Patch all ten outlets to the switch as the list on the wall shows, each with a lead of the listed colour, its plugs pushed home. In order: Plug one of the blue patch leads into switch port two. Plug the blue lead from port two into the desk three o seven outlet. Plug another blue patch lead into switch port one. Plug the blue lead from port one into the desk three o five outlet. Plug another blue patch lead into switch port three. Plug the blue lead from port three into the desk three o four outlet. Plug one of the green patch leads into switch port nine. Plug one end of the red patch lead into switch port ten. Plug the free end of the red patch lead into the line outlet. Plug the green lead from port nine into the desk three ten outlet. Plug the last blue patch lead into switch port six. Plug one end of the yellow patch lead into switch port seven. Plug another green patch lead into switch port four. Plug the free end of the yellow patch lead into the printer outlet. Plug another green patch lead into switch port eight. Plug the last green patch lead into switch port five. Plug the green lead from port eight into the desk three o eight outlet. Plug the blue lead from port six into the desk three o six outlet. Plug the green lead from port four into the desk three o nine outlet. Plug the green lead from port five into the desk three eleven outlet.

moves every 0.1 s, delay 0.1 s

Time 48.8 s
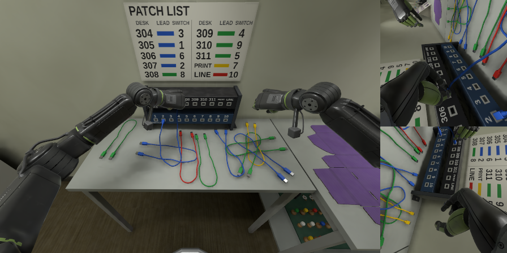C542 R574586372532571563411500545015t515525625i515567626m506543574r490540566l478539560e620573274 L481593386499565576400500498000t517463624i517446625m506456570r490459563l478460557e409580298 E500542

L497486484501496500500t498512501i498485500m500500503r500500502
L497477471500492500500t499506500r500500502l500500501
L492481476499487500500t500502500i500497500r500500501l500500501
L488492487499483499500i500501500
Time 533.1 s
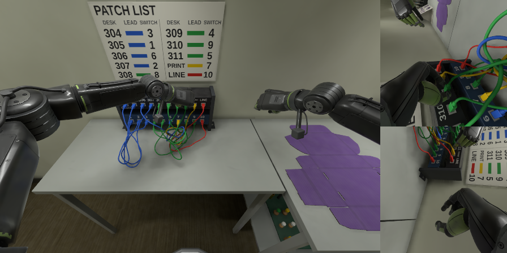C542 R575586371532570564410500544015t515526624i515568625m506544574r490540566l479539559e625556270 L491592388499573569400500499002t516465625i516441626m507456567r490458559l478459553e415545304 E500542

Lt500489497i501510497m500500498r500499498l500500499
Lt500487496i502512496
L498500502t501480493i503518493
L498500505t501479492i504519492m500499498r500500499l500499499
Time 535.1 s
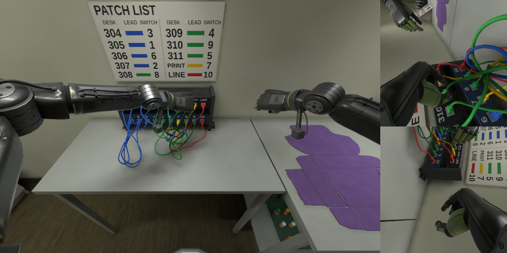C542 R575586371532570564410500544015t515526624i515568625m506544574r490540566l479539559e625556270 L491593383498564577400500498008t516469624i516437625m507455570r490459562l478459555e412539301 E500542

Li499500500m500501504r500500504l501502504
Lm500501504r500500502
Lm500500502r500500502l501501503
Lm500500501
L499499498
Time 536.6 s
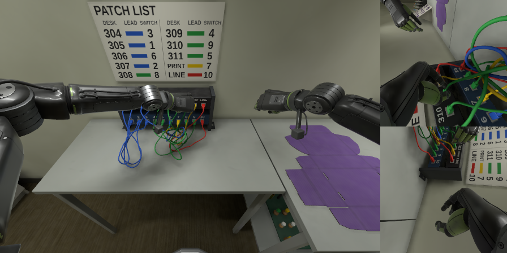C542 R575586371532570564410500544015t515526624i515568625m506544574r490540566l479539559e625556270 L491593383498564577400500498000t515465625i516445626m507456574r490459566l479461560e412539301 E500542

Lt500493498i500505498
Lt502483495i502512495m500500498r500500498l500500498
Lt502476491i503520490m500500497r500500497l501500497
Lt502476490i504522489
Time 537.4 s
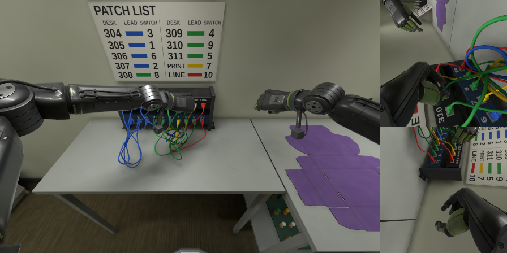C542 R575586371532570564410500544015t515526624i515568625m506544574r490540566l479539559e625556270 L491593383498564577400500498000t515461624i518445626m507456568r491460560l479460555e412539301 E500542

hold
Lt503476490i504525488m500500497r499499497l500499498
L499499501t503475489i504526487m500500497l500499498
L499498504
L499498507m500499498r500499498l500499498
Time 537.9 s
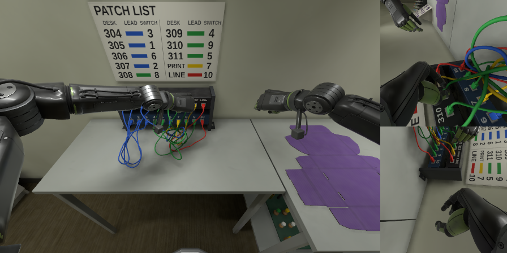C542 R575586371532570564410500544015t515526624i515568625m506544574r490540566l479539559e625556270 L491593384499565576400500498000t515461624i516445626m507456564r490459557l478459552e412539302 E500542

L498498509
L497498509
L497498509
L497498508
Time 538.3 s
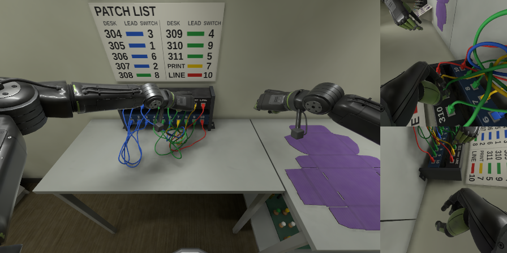C542 R575586371532570564410500544015t515526624i515568625m506544574r490540566l479539559e625556271 L491593385499565576400500499000t516461624i516446625m507455563r490458556l478458551e414539303 E500542

L497498508
hold
hold
hold
L498499503t501477490i504523489r500499501l500500501
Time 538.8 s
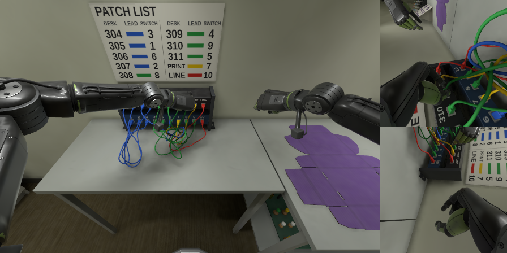C542 R575586371532570564410500544015t515526624i515568625m506544574r490540566l479539559e625556271 L491593386499565576400500499000t516461624i516446625m507455563r490458556l478458551e414539303 E500542

L499500498t500491496i502509495m500502503r500501502l501501503
L499500497t499507499i499493499m500501508r500501506l501502507
Lt499513500i498487500m499501509r500502508l500502504
Lt500514501i498486501r500501507
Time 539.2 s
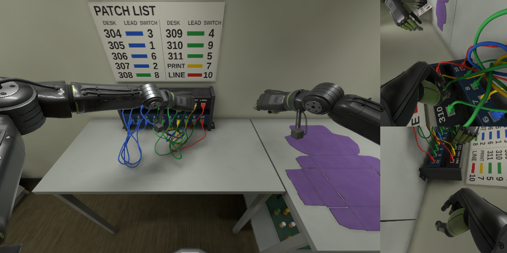C542 R575587371532571563410500544015t515526624i515568625m506544574r490540566l479539559e625556270 L491593384498564576400500498000t515464623i517443624m507456568r490459560l479460555e413538301 E500542

L498495495t500510501i499490501m500501503l500500502e499495498
L496483482500498500500t500503500i500497500m500500502r500500502
L492473471499495500500
L476478475499491500500t500499500l500500502
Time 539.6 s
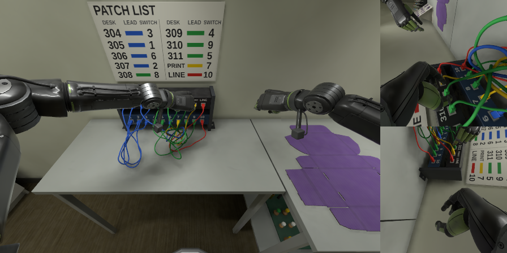C542 R575586371532570564410500544015t515526624i515568625m506544574r490540566l479539559e625556269 L490588379497564576400500496016t515475624i515431625m506457573r490460566l478461558e408535298 E500542

L460490486499489499500
L452497494499488499500
L451500497499487500500l501500501e473503481
L451501497499487500500e476502481
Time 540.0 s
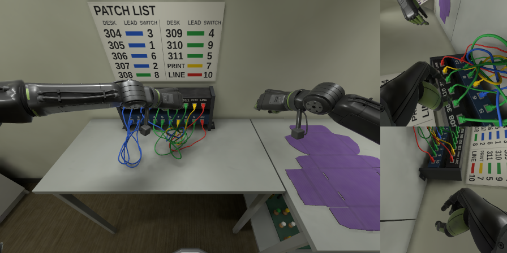C542 R575586371532570564410500544015t515526624i515568625m506544574r490540566l479539559e625556270 L473584373485566574402501479015t515474624i516432625m506456574r490460566l478461559e395536290 E500542

L452500496499488499500
L452499496499488499500
L451499497499488500500
L451500497499488500500
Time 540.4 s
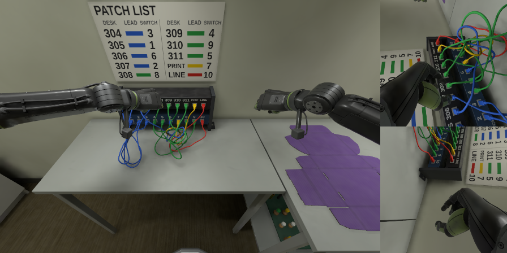C542 R575586371532570564410500544015t515526624i515568625m506544574r490540566l479539559e625556270 L448585371470567568409501459015t515474624i516432625m506456574r490460566l479461560e385539280 E500542

L451500497498487500500e483502479
L452499497498487500500e486502481
L452499497499488500500e486504480
L452500497499488500500e487505481
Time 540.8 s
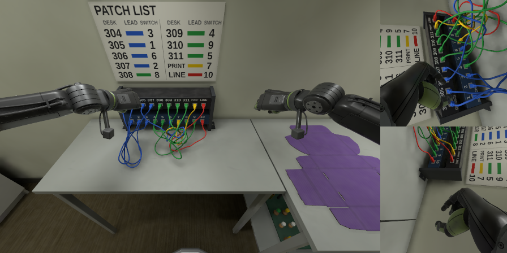C542 R575586371532570564410500544015t515526624i515568625m506544574r490540566l479539559e625556270 L429585370460569561417501444015t515474624i516432625m506456574r490460566l479461560e378540270 E500542

L451500497499488500500e489504482
L451499498499488499500
L452499498499487499500
L457500498499487500500
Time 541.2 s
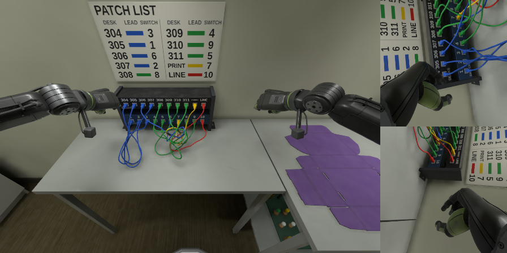C542 R575586371532570564410500544015t515526624i515568625m506544574r490540566l479539559e625556270 L404585368449570550431501428015t515474624i516432625m506456574r490460566l479461560e373543262 E500542

L465501498499488500500
L480500499500492500500
hold
hold
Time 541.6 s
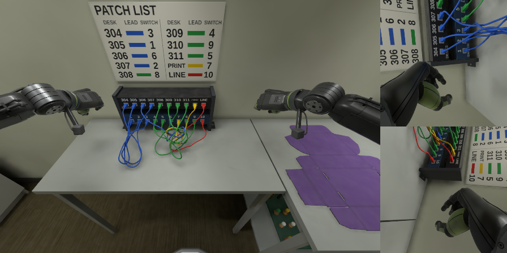C542 R575586371532570564410500544015t515526624i515568625m506544574r490540566l479539559e625556270 L394586367444571543440500420015t515474624i516432625m506456574r490460566l479461560e372544260 E500542

hold
hold
hold
L502498500
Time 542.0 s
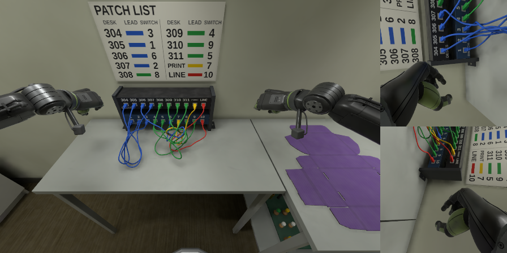C542 R575586371532570564410500544015t515526624i515568625m506544574r490540566l479539559e625556270 L394586367444571543440500420015t515474624i516432625m506456574r490460566l479461560e372544261 E500542

hold
hold
hold
L515498499500507501500t500498500i500502500
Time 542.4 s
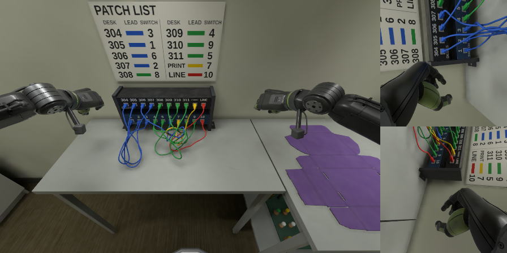C542 R575586371532570564410500544015t515526624i515568625m506544574r490540566l479539559e625556270 L395586367444571543439500421015t515474624i516432625m506456574r490460566l479461560e373544261 E500542

L531497500501515501500t501490498i501510498m500500498r500500498l500500498
L542498501502518500500t500497499i500503499m500500501r499500500l500500499e504495507
L546499501502518500500t500488497i501512497m500500498r500500498l500500498
L548498502502518501500t499500500i499500500m500500501r500500501l500500501
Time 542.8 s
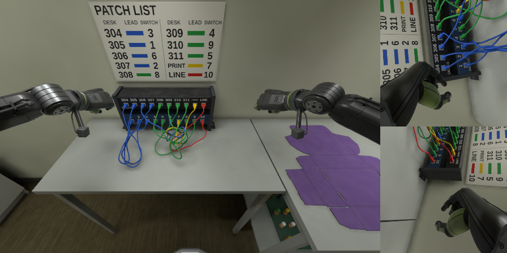C542 R575586371532570564410500544015t515526624i515568625m506544574r490540566l479539559e625556270 L411585369455569557422501438006t516468623i516438624m506457574r490460565l479461559e374542264 E500542

L547499502501517501500t500490498i501510498m500500498r500499499l500500499
L547499502501517500500t500507502i499494502m500500502r500500502l500500501
L547499502502518500500t501496499i501504499m500500499r500500499l500500499e513491518
L547499502502518501500t500508502i499492502m500500502r500500501l500500501
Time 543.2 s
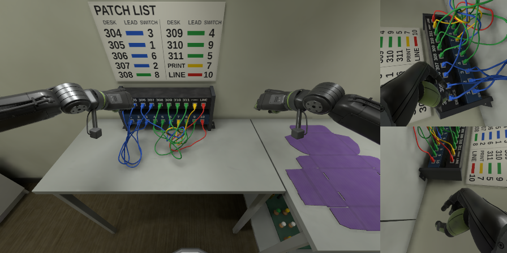C542 R575586371532570564410500544015t515526624i515568625m506544574r490540566l479539559e625556270 L433585372471567568408501461003t516466623i516440624m506457573r490460565l479461559e379539272 E500542

L546498503501517501500
L547498503501518500500t499506502
L544499504502517500500
L534505509502515500500
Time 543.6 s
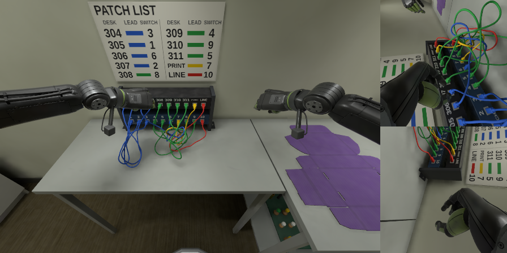C542 R575586371532570564410500544015t515526624i515568625m506544574r490540566l479539559e625556270 L455585374490565575401500486010t515471624i516436625m506456575r490460566l478461559e387537282 E500542

L522509513501512500500
L509507509501507500500
L502502502
hold
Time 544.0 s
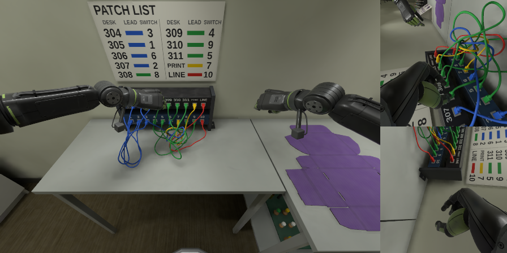C542 R575586371532570564410500544015t515526624i515568625m506544574r490540566l479539559e625556270 L461588378498564576400500498010t515471625i516436625m506456575r490460566l478461559e390542286 E500542

hold
hold
hold
L499500500
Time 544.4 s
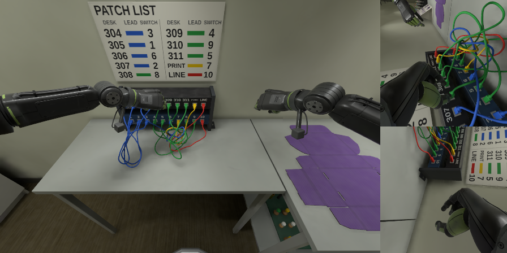C542 R575586371532570564410500544015t515526624i515568625m506544574r490540566l479539559e625556270 L461588379498564577400500498010t515471625i516436625m506456575r490460566l478461559e390542287 E500542

L498500499
hold
hold
hold
L499503504
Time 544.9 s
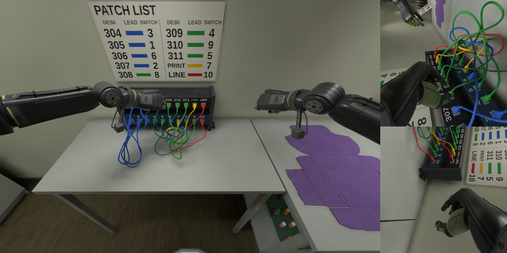C542 R575586371532570564410500544015t515526624i515568625m506544574r490540566l479539559e625556270 L461588379498564577400500498010t515471625i516436625m506456575r490460566l478461559e390542286 E500542

L499507509
L499509510
L500508509
L500504505
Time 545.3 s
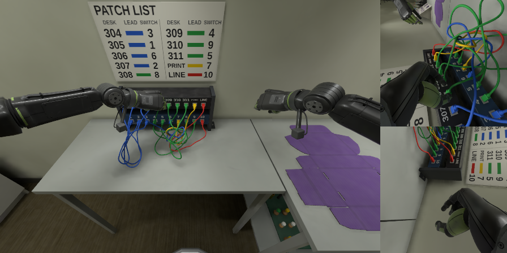C542 R575586371532570564410500544015t515526624i515568625m506544574r490540566l479539559e625556270 L460591382498565576400500498010t515471625i516436625m506456575r490460566l478461559e392546289 E500542

hold
hold
hold
hold
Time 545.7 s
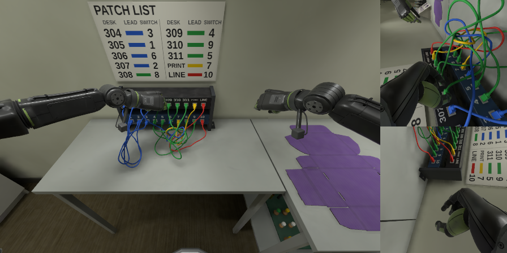C542 R575586371532570564410500544015t515526624i515568625m506544574r490540566l479539559e625556270 L460592383498564577400500498010t515471625i516436625m506456575r490460566l478461559e392546289 E500542

L498501498
L497503497
hold
hold
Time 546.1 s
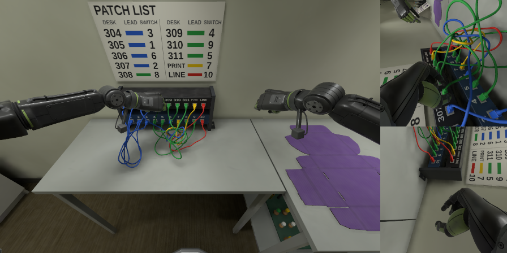C542 R575586371532570564410500544015t515526624i515568625m506544574r490540566l479539559e625556270 L459593383498564577400500498010t515471625i516436625m506456575r490460566l478461559e392547289 E500542

L500499499
hold
Lt500494500i500504500
hold
Lt500494500i500504500
Lt500494500i500505500
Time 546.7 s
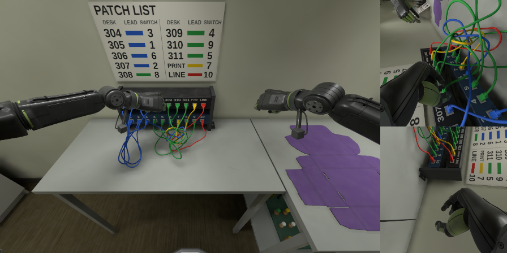C542 R575586371532570564410500544015t515526624i515568625m506544574r490540566l479539559e625556270 L460593383498564577400500498003t515466625i516439625m506456575r490460566l478461559e392547289 E500542

Lt500495500
Lt500495500i501505500
Lt500499499i501505500
hold
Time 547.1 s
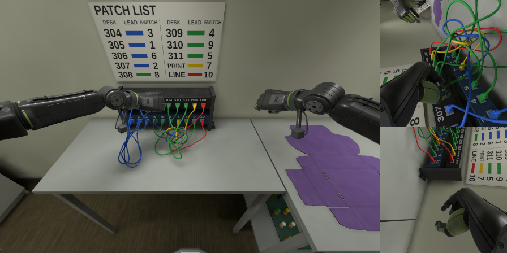C542 R575586371532570564410500544015t515526624i515568625m506544574r490540566l479539559e625556270 L460593383498564577400500498000t515462625i516443626m506456575r490460566l478461559e392547289 E500542

Lt502482493i503515493m500500498r500500499l501500499
Lt504466484i506529484m500500497r500500497l501500497
Lt506456474i508539473m500500497
L500498501t506458475i508538474m500500497r500500497
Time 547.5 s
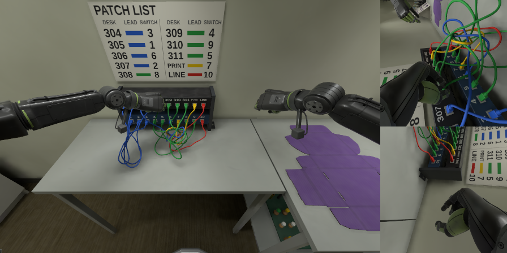C542 R575586371532570564410500544015t515526624i515568625m506544574r490540566l479539559e625556270 L460593383498564576400500498000t515459624i517445625m506456572r490460563l479461557e392547289 E500542

L501498505m500500497r500500497l500500498
L501497507m500500497l500500498
L501495508t503465477i508535476m500500497r500500497l500499498
Lm500500497r500500497l501499498
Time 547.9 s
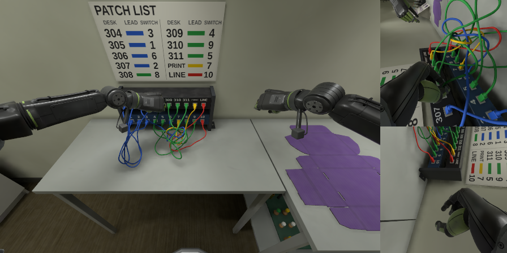C542 R575586371532570564410500544015t515526624i515568625m506544574r490540566l479539559e625556271 L460594385499565576400500499000t520455623i517448624m506456568r490460560l479460554e393548291 E500542

Lt496506502i500500502m500500506r500500506l500501505
Lt495506502
Lt495503501
L499494505t498483493i503516492m500499500r500499500l500499500
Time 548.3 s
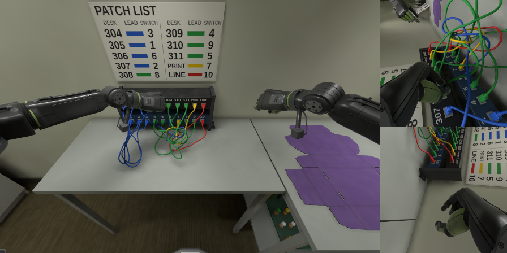C542 R575586371532570564410500544015t515526624i515568625m506544574r490540566l479539559e625556270 L460595385499565576400500499000t520458624i517450625m506456574r490460566l479461559e393548291 E500542

L498494505t500467483i506530481m500500497r500500497l501500497
L498493506t502459475i509537473l501500497
L498493506m500500497r500500497l501499497
L499493506i508536474m500500497r500500497l501500497
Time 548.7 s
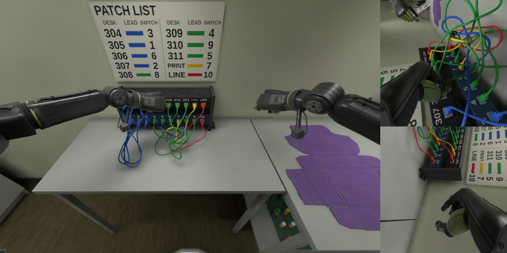C542 R575586371532570564410500544015t515526624i515568625m506544574r490540566l479539559e625556270 L460595386499566576400499499000t525451622i517452624m506456571r490460563l479461556e394549291 E500542

L498492507t497466477m500500497l500500498
L498492507i508534475m500500497r500500497l500500498
L498492507m500500497r500500497l500500498
L498492508m500500497l500499498
L497492508m500500497r499499498l500499498
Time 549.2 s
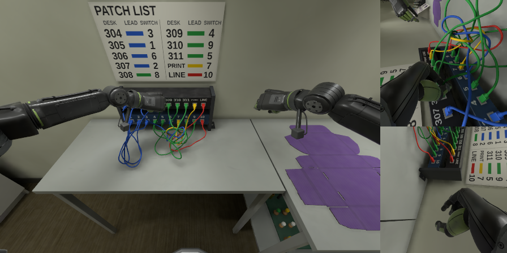C542 R575586371532570564410500544015t515526624i515568625m506544574r490540566l479539559e625556271 L461595386499566575400499499000t526451622i517453623m506456567r491460559l479460553e394550292 E500542

L497492508m500500497
L497492509m500499498l500499499
Lm500499498r500499499l500499499
hold
Lr500499499
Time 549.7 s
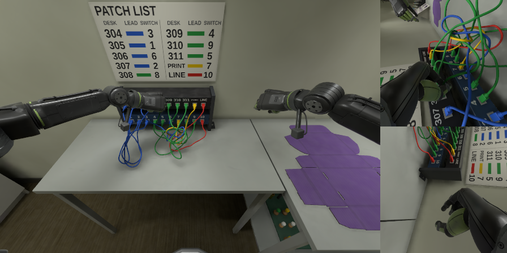C542 R575586371532570564410500544015t515526624i515568625m506544574r490540566l479539559e625556271 L461595387499566575400499499000t527450621i518454623m506455563r490459557l478458551e394550293 E500542

Lr500499499
L499499500500500500500t496468479i507532476
L499495501501499500500t495479488i505522486m500501503r500500501l500501501
L498491502502499499500t491503499i500499498m500502507r500501506l500501503
L498490500t489521503i498482502m500500508l501502507
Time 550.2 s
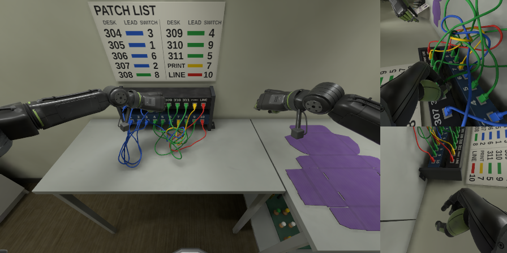C542 R575586371532570564410500544015t515526624i515568625m506544574r490540566l479539559e625556270 L460595385499566575400500499000t527451621i517453623m506456565r490459558l478459552e394550291 E500542

L499490499t488524503i497479502m500501508r500501504
L501490499502499500500i497478503m500500505r500500502
L502491499t495509502i497480503r500500502l500500502
Lt498502501i497484502m500500502r500500502l500500502
